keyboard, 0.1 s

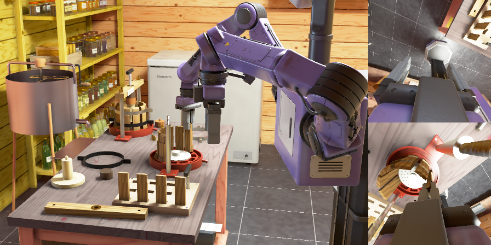R 18 575 1888, 0 100 0, 73 0 68, 10. L 69 371 1169, 0 100 0, -1 0 100, 94. Base. Camera 712, 0 28 96, 100 0 0

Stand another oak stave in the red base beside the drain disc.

R> f2 x10
